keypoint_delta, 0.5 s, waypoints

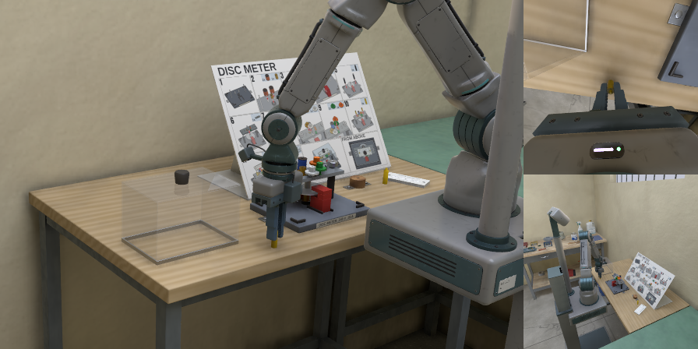R 59 598 1463, 0 100 0, 59 0 81, 11. Base. Camera 631, 2 31 95, 100 -5 0

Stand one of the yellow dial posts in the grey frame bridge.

R501470503502501503497501496 B500500500
